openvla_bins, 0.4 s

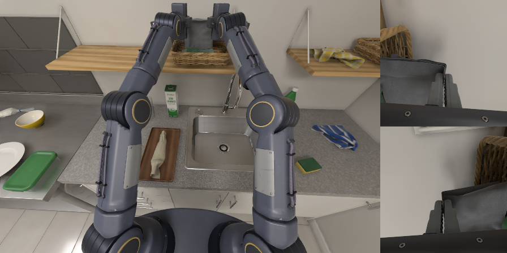R 98 -466 603, -16 -67 73, 0 74 68, 3. L -15 -470 607, 26 -65 71, 1 -74 -68, 3. Base. Head 3 48. Camera 695, 0 -67 -74

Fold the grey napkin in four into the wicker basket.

128 142 128 106 127 129 5 128 143 127 106 127 128 0 128 128 128 128 128
